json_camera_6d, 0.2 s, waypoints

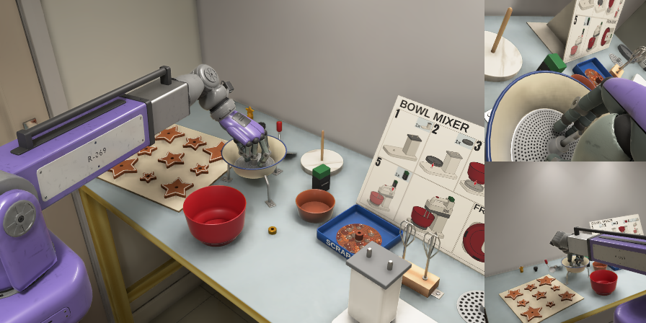R 30 -7 1343, 11 82 56, 87 19 -46, 25, tips 15 28 121, 24 68 123, 5 68 123, -8 28 68, -18 32 59. Base. Camera 1683, -5 -83 -56
{"arm": {"position": [0.030, -0.007, 1.343], "rotation": [0.484, -0.533, 0.694, 0.869, 0.194, -0.456], "gripper": 0.025, "thumb": [0.015, 0.028, 0.121], "index": [0.024, 0.068, 0.123], "middle": [0.005, 0.068, 0.123], "ring": [-0.008, 0.028, 0.068], "little": [-0.018, 0.032, 0.059]}, "base": [0.000, 0.000, 0.000]}

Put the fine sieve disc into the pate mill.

{"arm": {"position": [0.028, -0.019, 1.335], "rotation": [0.479, -0.534, 0.697, 0.871, 0.189, -0.453], "gripper": 0.037, "thumb": [0.015, 0.021, 0.122], "index": [0.024, 0.071, 0.123], "middle": [0.006, 0.072, 0.123], "ring": [-0.009, 0.031, 0.076], "little": [-0.017, 0.032, 0.067]}, "base": [0.000, 0.000, 0.000]}
